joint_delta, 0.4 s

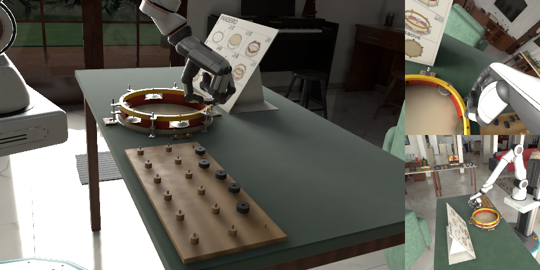R joints 11 12 130 -77 25 92, 557 -153 80, -1 -1 -100, 71 -71 -1, 8, tips 25 46 154, 25 86 156, 9 64 89, -14 61 79, -31 60 72. Torso joints 489. Base. Camera -146 -936 426, 61 69 -38, 76 -64 6

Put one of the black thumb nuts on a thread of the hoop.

R500505502478494528492t500508497i501492497m500500500r500500500l501500500 B500500500
